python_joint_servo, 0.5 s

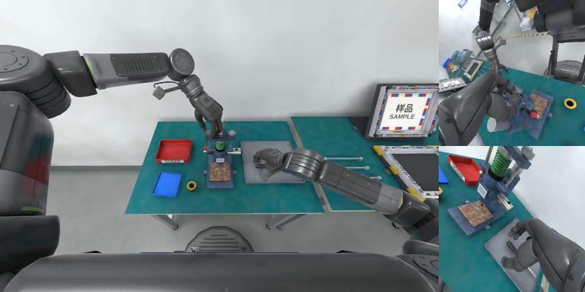R joints 31 57 -54 133 31 -70 47, 362 -175 912, 0 0 -100, 94 35 0, 50, tips 15 14 124, 23 79 125, 6 79 125, -10 40 66, -21 39 59. L joints 104 25 -109 82 141 -70 -81, 430 37 1059, 0 1 -100, 57 82 1, 18, tips 13 -30 124, 25 -63 126, 5 -62 125, -10 -40 59, -21 -40 53. Torso joints 360. Base. Head 0 52. Camera 70 -2 1445, 61 0 -79, 0 -100 0
right.servo_j([0.545, 0.997, -0.940, 2.323, 0.545, -1.220, 0.822])
right.gripper.move(0.050)
right.move_thumb(0.015, 0.014, 0.124)
right.move_index(0.023, 0.079, 0.125)
right.move_middle(0.006, 0.079, 0.125)
right.move_ring(-0.010, 0.040, 0.066)
right.move_little(-0.021, 0.039, 0.059)
left.servo_j([1.814, 0.432, -1.898, 1.432, 2.464, -1.226, -1.411])
left.gripper.move(0.018)
left.move_thumb(0.013, -0.030, 0.124)
left.move_index(0.025, -0.063, 0.126)
left.move_middle(0.005, -0.062, 0.125)
left.move_ring(-0.010, -0.040, 0.059)
left.move_little(-0.021, -0.040, 0.053)
torso.move(0.360)
base.move(0.000, 0.000, 0.000)
head.move(-0.001, 0.908)

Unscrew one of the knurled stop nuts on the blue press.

right.servo_j([0.549, 0.999, -0.938, 2.325, 0.551, -1.223, 0.821])
right.move_ring(-0.010, 0.040, 0.065)
left.servo_j([2.235, 0.460, -2.377, 1.907, 2.234, -0.366, -0.250])
left.gripper.move(0.003)
left.move_thumb(0.020, -0.058, 0.113)
left.move_index(0.021, -0.046, 0.120)
left.move_middle(0.005, -0.050, 0.119)
left.move_ring(-0.010, -0.042, 0.056)
left.move_little(-0.021, -0.041, 0.051)
torso.move(0.358)
